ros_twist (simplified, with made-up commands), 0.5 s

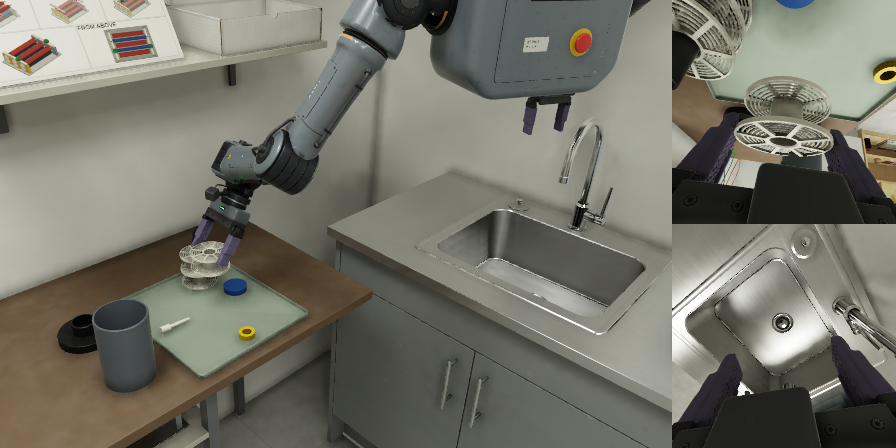R 314 -380 371, 0 0 -100, 0 -100 0, 94. L 298 545 154, -23 52 -82, -91 -41 0, 90. Base. Camera -923 738 888, 81 -34 -47, -37 -93 4

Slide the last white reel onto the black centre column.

right_twist: {linear: {x: 0.000, y: 0.000, z: 0.000}, angular: {x: 0.00, y: 0.00, z: 0.00}}
right_gripper: {position: 0.094}
left_twist: {linear: {x: 0.165, y: 0.019, z: 0.139}, angular: {x: 0.00, y: 0.00, z: 0.00}}
left_gripper: {position: 0.085}
cmd_vel: {linear: {x: 0.000, y: 0.000}, angular: {z: 0.000}}
